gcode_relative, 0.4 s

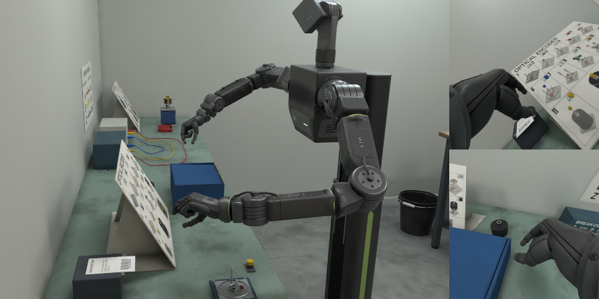R 473 -335 184, 11 52 -85, 98 -21 0, 9, tips 13 23 105, 13 54 105, 6 37 62, -8 34 55, -18 33 49. L 570 371 162, 68 -28 -68, -63 26 -73, 18, tips 12 -18 104, 13 -61 105, 5 -37 62, -8 -34 55, -18 -33 50. Base. Camera 669 1489 655, -18 -95 -26, -98 18 2

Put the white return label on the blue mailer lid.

T1 G91 G1 X0.0 Y1.9 Z0.6 A-0.1 B0.0 C0.0 S9.6
T2 G91 G1 X0.0 Y1.9 Z-0.7 A0.0 B0.0 C0.0 S18.0
M100 (base) 31.0 77.9 0.0
